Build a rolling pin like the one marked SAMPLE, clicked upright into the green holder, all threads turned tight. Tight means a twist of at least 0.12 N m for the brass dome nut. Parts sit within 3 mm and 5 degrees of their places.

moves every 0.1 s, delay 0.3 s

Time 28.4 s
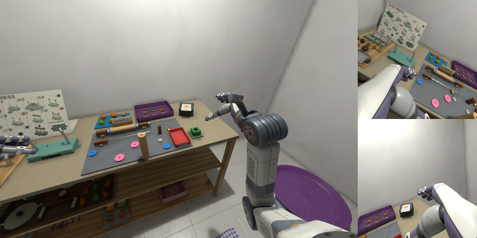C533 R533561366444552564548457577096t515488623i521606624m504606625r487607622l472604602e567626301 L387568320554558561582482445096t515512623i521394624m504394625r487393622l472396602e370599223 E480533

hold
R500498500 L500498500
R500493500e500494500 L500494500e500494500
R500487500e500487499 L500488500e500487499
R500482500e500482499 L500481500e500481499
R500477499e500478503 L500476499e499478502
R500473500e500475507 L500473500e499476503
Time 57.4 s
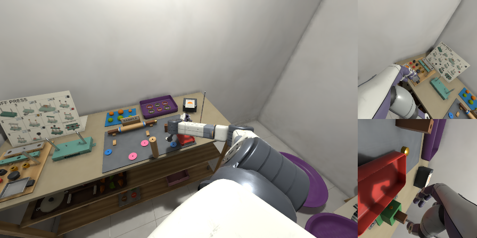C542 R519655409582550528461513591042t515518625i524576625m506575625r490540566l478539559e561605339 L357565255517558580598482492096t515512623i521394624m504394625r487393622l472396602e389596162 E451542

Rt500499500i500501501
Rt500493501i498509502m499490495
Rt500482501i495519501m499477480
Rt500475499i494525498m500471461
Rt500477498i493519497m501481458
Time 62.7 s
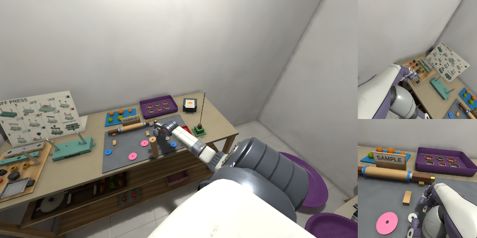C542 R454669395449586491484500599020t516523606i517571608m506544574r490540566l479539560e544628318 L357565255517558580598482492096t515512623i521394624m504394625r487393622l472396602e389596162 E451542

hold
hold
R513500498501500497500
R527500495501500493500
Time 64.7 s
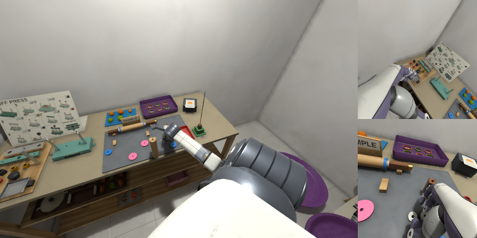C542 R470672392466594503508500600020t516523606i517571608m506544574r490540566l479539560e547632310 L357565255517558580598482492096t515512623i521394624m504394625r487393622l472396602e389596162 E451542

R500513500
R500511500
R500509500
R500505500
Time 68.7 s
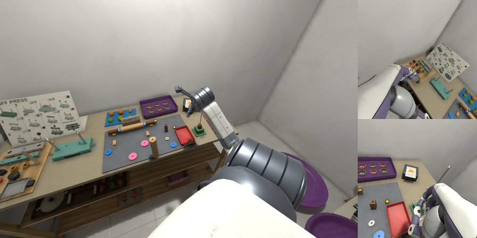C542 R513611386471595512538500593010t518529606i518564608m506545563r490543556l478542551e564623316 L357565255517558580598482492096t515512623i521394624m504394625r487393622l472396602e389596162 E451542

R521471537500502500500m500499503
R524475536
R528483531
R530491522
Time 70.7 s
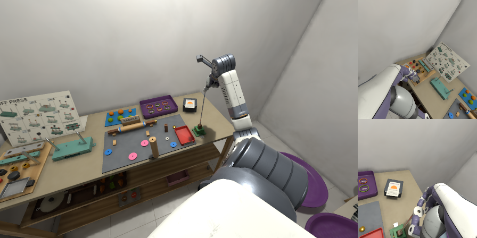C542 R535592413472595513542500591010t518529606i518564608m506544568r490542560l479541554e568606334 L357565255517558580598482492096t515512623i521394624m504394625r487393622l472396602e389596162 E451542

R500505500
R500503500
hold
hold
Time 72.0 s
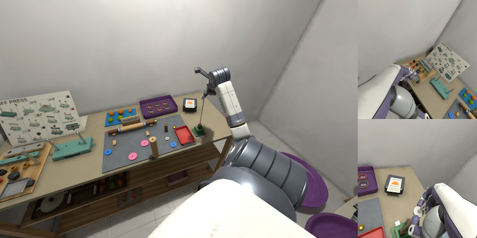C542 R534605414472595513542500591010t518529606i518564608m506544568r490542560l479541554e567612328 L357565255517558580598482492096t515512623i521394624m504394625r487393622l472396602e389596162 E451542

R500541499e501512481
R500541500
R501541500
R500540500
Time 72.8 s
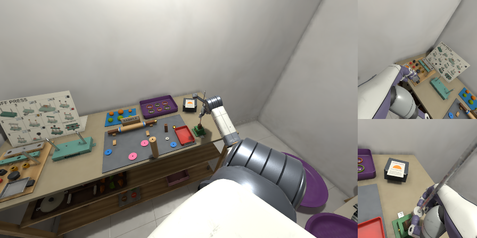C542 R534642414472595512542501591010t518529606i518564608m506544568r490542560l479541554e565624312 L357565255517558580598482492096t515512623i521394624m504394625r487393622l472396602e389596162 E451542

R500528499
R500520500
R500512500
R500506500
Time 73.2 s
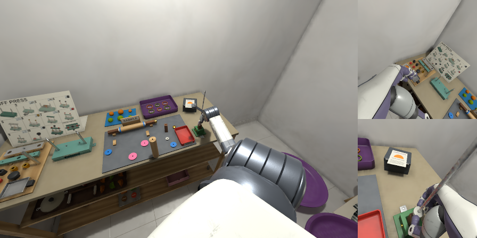C542 R534658414472595512542501591010t518529606i518564608m506544568r490542560l479541554e562628308 L357565255517558580598482492096t515512623i521394624m504394625r487393622l472396602e389596162 E451542

hold
Rt499500500i501497499
R500500500i500499500
Rt500499500i500501500
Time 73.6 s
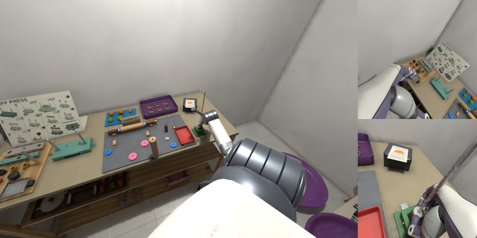C542 R534662414472595513542500591010t518529606i518564608m506544568r490542560l479541554e561629306 L357565255517558580598482492096t515512623i521394624m504394625r487393622l472396602e389596162 E451542

Rt500497500i499503500
Rt500495500i499505500
Rt499494500i499507500m500500503r500500502l500500502
Rt500497500i500505499m500500505
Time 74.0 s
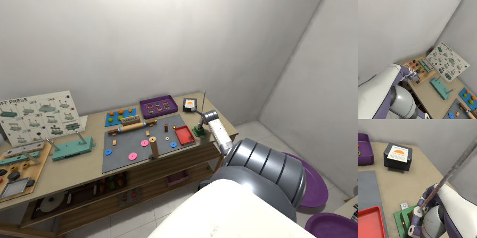C542 R534662414472595513542500591012t517528607i518565608m506544568r490542560l479541554e561629306 L357565255517558580598482492096t515512623i521394624m504394625r487393622l472396602e389596162 E451542

Rt500499500i500502499m500500505r500500502
Rr500500502l500500502
Rm500500502r500500502
Rr500500502
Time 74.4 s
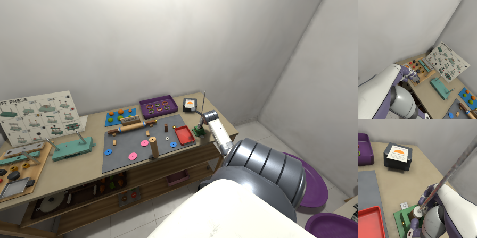C542 R534663414472595513542500591021t517522607i517571608m506544572r490542562l478541556e561629306 L357565255517558580598482492096t515512623i521394624m504394625r487393622l472396602e389596162 E451542

Rl500499501
Rr500499501
R500499500t499495500i499506500r500499501
R504494497t499493500i499507500l501500501
R509488494r500499501
R516487486l501500501
R521487479500499500500l500499501e521497481
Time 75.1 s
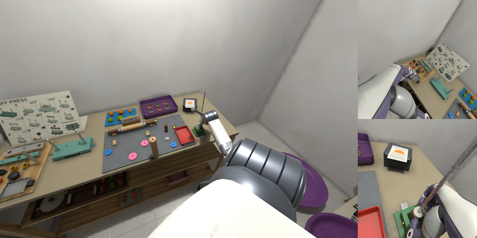C542 R534662414472595513542500591022t517521607i517573608m506544574r490541565l478540558e561629306 L357565255517558580598482492096t515512623i521394624m504394625r487393622l472396602e389596162 E451542

R516485474500498500500e521497478
R505483472500498500500e515498479
R489480472500497501500
R477478472500496502500
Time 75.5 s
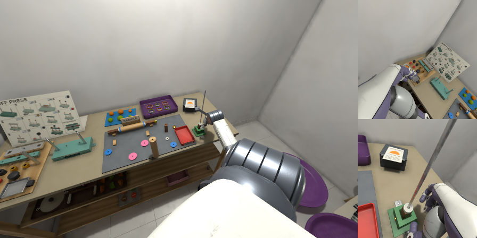C542 R539658410472595513542500591030t516516607i516578607m506544574r490540566l479540559e567628301 L357565255517558580598482492096t515512623i521394624m504394625r487393622l472396602e389596162 E451542

R467476471499495502500
R462474470499494501500
R461473470500494501500
R460474471500494502500
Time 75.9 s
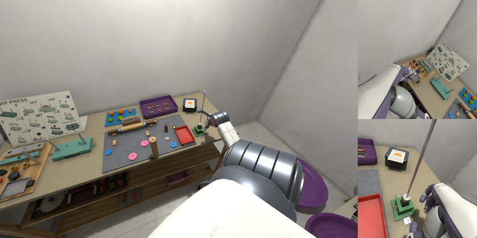C542 R537649396470595512537500593030t516516607i516578607m506544574r490540566l478539560e571628293 L357565255517558580598482492096t515512623i521394624m504394625r487393622l472396602e389596162 E451542

R460473471500494502500e493503505
R460473471500494502500e492502509
R461474471499494502500
R461474471499494502500
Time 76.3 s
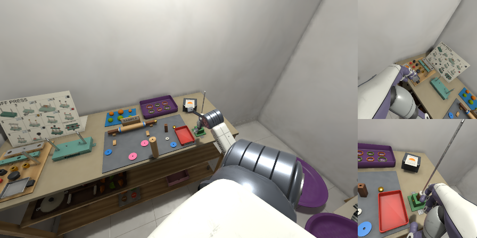C542 R521638383467594510530501595030t516516607i516578607m506544574r490540566l478539560e568630291 L357565255517558580598482492096t515512623i521394624m504394625r487393622l472396602e389596162 E451542

R461475472500494502500
R460477473500494502500
R460482477499494501500
R459486480500494501500
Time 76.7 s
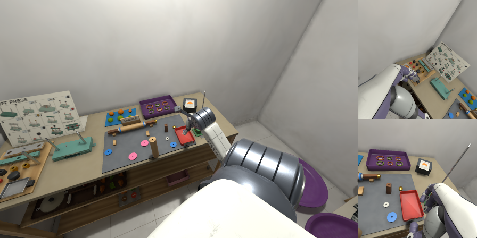C542 R504626370464593507522501598030t516516607i516578607m506544574r490540566l478539560e563632296 L357565255517558580598482492096t515512623i521394624m504394625r487393622l472396602e389596162 E451542

R459492483500495502500
R458497485500495502500e474501512
R458502489500494502500
R458506493500494502500
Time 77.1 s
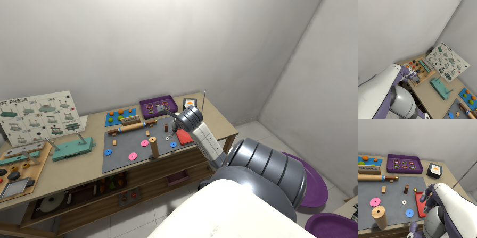C542 R487618360462593504513501599030t516516607i516578607m506544574r490540566l478539560e552633304 L357565255517558580598482492096t515512623i521394624m504394625r487393622l472396602e389596162 E451542

R457511496499494502500
R456516499500495502500
R456522503500495502500
R456525506500495502500
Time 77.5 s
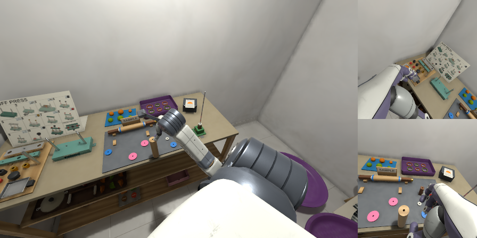C542 R469618355460592501505501600030t516516607i516578607m506544574r490540566l479539560e541633308 L357565255517558580598482492096t515512623i521394624m504394625r487393622l472396602e389596162 E451542

R456529508500495502500
R455531510501495502500e483499501
R455533511501495502500e483498503
R456533511500495502500
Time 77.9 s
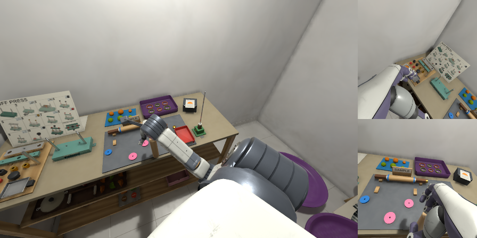C542 R449627355458591497497502600030t516516607i516578607m506544574r490540566l479539560e532634307 L357565255517558580598482492096t515512623i521394624m504394625r487393622l472396602e389596162 E451542

R455533510500495502500
R455532510500495502500e481492514
R456532511501495502500e480489517
R457533512501495502500e478487517
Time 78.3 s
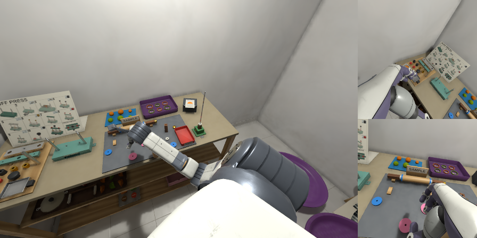C542 R430640359456590494490501599030t516516607i516578607m506544574r490540566l479539560e523634308 L357565255517558580598482492096t515512623i521394624m504394625r487393622l472396602e389596162 E451542

R455533510500495502500e474484517
R456532511500495502500e471480520
R461529510500496502500e469481513
R467525509500497502500e469484505
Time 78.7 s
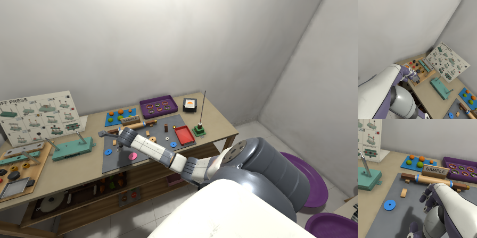C542 R410654363455589491482501598030t516516607i516578607m506544574r490540566l479539560e513629314 L357565255517558580598482492096t515512623i521394624m504394625r487393622l472396602e389596162 E451542

R475518506500498502500
R485511505500499501500
R494505502
R499501501
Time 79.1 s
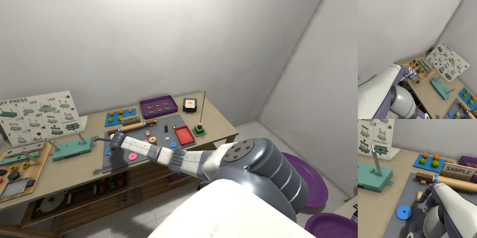C542 R393667367454588488475500597030t516516607i516578607m506544574r490540566l479539560e500621319 L357565255517558580598482492096t515512623i521394624m504394625r487393622l472396602e389596162 E451542

hold
hold
R497505499
R494509499
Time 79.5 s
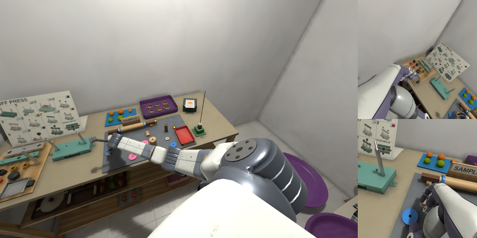C542 R389669368454588488474500597030t516516607i516578607m506544574r490540566l479539560e495619319 L357565255517558580598482492096t515512623i521394624m504394625r487393622l472396602e389596162 E451542

R491514498
R490517498
R492517498
R496515499
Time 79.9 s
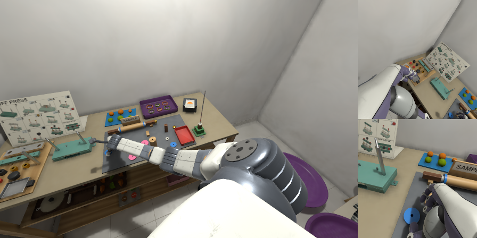C542 R387672368453588487474500597030t516516607i516578607m506544574r490540566l479539560e493619318 L357565255517558580598482492096t515512623i521394624m504394625r487393622l472396602e389596162 E451542

R499511500
R500507500
hold
hold
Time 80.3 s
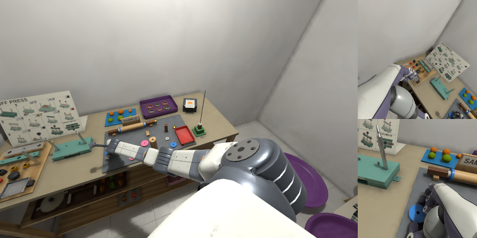C542 R385679367453588487474500597030t516516607i516578607m506544574r490540566l479539560e488616316 L357565255517558580598482492096t515512623i521394624m504394625r487393622l472396602e389596162 E451542

Rt500505499i500495500
hold
Ri501495500
Rt501503500i501495500
Rt500499500i500499499
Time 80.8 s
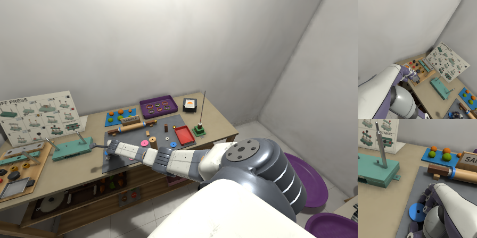C542 R385680367453588488474500597030t516516607i516578607m506544574r490540566l479539560e487616316 L357565255517558580598482492096t515512623i521394624m504394625r487393622l472396602e389596162 E451542

Rt500502500i500497499m500500498r500500498l500501498
Rt500504499m500500497r500500497l501500497
Rm500500497r500500497l501501497
Rt501505499i501495499m500500497r500500497l501501497
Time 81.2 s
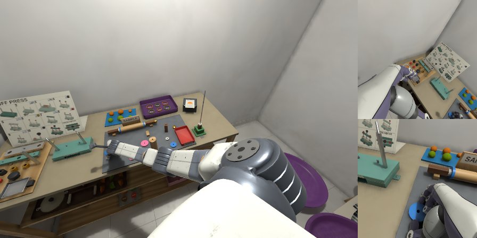C542 R385680367453588488474500597024t517520606i517573608m506544574r490540566l479539560e487616316 L357565255517558580598482492096t515512623i521394624m504394625r487393622l472396602e389596162 E451542

Rm500500497r500500497
Rm500500497r500500497l500500498
R500499500t500505499m500500497r500500497l500500498
R501493500
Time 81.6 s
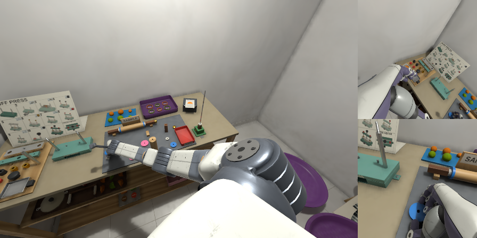C542 R385680367453588488474500597023t516521606i517572607m506544571r490540562l479540556e487616316 L357565255517558580598482492096t515512623i521394624m504394625r487393622l472396602e389596162 E451542

R502486501m500500497r500501497l500501498
R507478502500501500500
R514471504500503501500m500500497l500501498
R525466507500505501500m500501498r499501499
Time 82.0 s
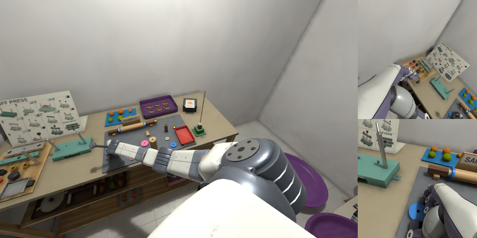C542 R385679367453588488474500597022t517521606i517572607m506544567r490540559l479540554e487616316 L357565255517558580598482492096t515512623i521394624m504394625r487393622l472396602e389596162 E451542

R533464509500507500500e534512509
R538463510500508500500
R539463510500508500500r500502499
R539464511500508500500
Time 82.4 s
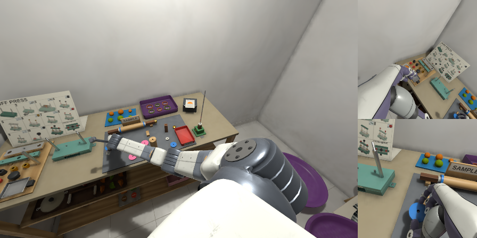C542 R391667369452587490478500598022t517521606i517572608m506544563r490541557l478541551e497621318 L357565255517558580598482492096t515512623i521394624m504394625r487393622l472396602e389596162 E451542

R539463511499509500500
R539463511499509500500
R539463511500509499500e523498510
R540463511500509499500
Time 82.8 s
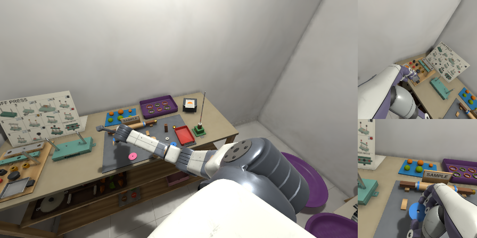C542 R407651373451587496490499600023t517521606i517572608m506545563r490543556l478542551e511624321 L357565255517558580598482492096t515512623i521394624m504394625r487393622l472396602e389596162 E451542

R540463511500508500500
R540463511499509500500
R539463511499509500500
R539463511500509500500
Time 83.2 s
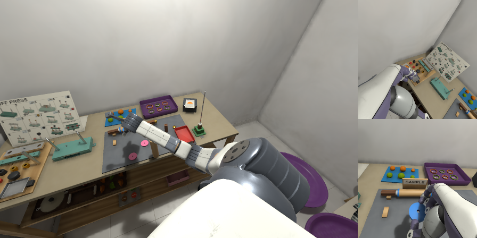C542 R424635378451587502504499600023t517521606i517572608m506545563r490543556l478542551e520624325 L357565255517558580598482492096t515512623i521394624m504394625r487393622l472396602e389596162 E451542

R540463511500509499500e514490514
R539463511500508499500e513488515
R539462512500508500500e511488515
R539463511499509500500e509487514
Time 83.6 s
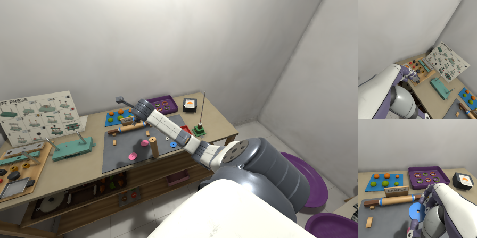C542 R442619383452587509517499599023t517521606i517572608m506545563r490543556l478542551e527622328 L357565255517558580598482492096t515512623i521394624m504394625r487393622l472396602e389596162 E451542

R539464511499509500500e509486514
R540465511500509500500
R540469511500508500500
R541474512500507500500
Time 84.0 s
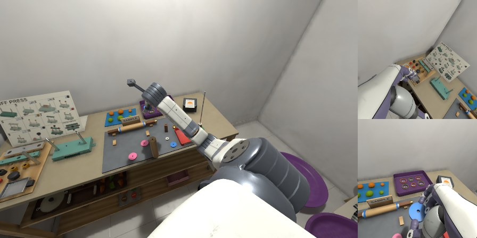C542 R458603387453587514529500596023t517521606i517572608m506545563r490543556l478542551e532617334 L357565255517558580598482492096t515512623i521394624m504394625r487393622l472396602e389596162 E451542

R542479512500507499500
R544483512500507499500
R545487512500506500500
R546492512500505500500
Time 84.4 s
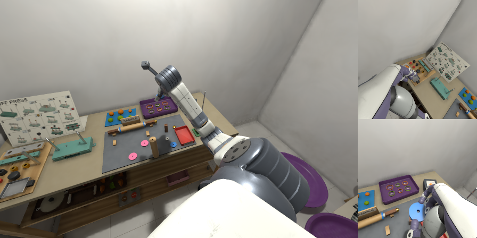C542 R476590393455587520540500592023t517521606i517572608m506545563r490543556l478542551e537612339 L357565255517558580598482492096t515512623i521394624m504394625r487393622l472396602e389596162 E451542

R547497513500505500500e528498495
R548502513500505500500
R550506514500504499500
R550509514500504499500
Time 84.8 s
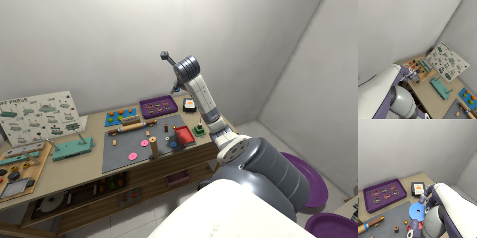C542 R493584397457587523548500588023t517521606i517572608m506545563r490543556l478542551e547609340 L357565255517558580598482492096t515512623i521394624m504394625r487393622l472396602e389596162 E451542

R550512514500504500500
R550512514
R548510513500502499500
R539507511
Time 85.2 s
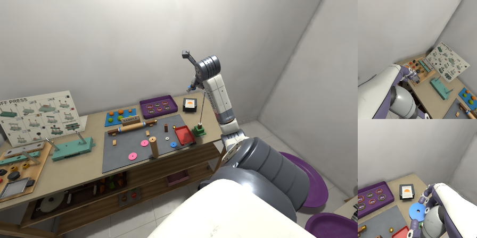C542 R516586404459587526554500584023t517521606i517572608m506545563r490543556l478542551e557611335 L357565255517558580598482492096t515512623i521394624m504394625r487393622l472396602e389596162 E451542

R529504508
R515501504
R504500501
hold
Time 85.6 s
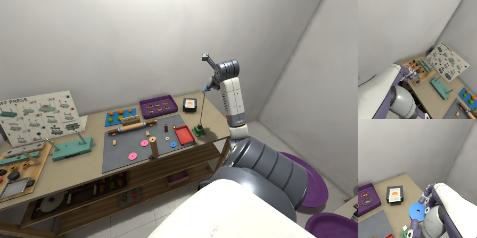C542 R536590410459587527556500583023t517521606i517572608m506545563r490543556l478542551e563614329 L357565255517558580598482492096t515512623i521394624m504394625r487393622l472396602e389596162 E451542

hold
R496501502
R492502504
R488504507e499499502
